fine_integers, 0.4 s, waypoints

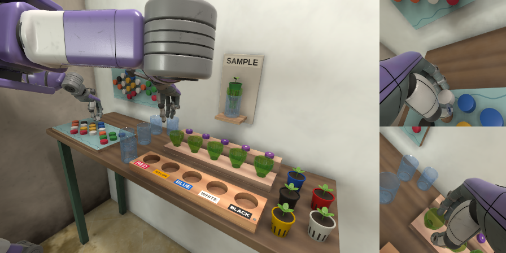R 409 -327 967, 0 0 -100, 100 0 0, 32, tips 15 23 124, 23 71 126, 6 70 125, -10 40 66. L 556 140 853, 4 -1 -100, -97 -26 -4, 24, tips 15 -28 124, 24 -67 125, 6 -67 125, -10 -42 57. Base. Camera -195 -610 1189, 89 29 -36, 32 -95 4
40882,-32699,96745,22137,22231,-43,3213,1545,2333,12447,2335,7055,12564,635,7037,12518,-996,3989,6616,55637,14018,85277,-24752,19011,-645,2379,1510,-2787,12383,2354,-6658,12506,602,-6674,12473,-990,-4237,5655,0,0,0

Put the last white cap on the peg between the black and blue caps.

40869,-32695,96721,22136,22226,-54,3225,1565,2305,12477,2331,7050,12566,632,7041,12515,-995,3988,6581,53830,15441,85024,-24901,19137,-29,890,1634,-3720,12147,2293,-6228,12412,601,-6301,12342,-990,-4321,5572,-2,-6,-1
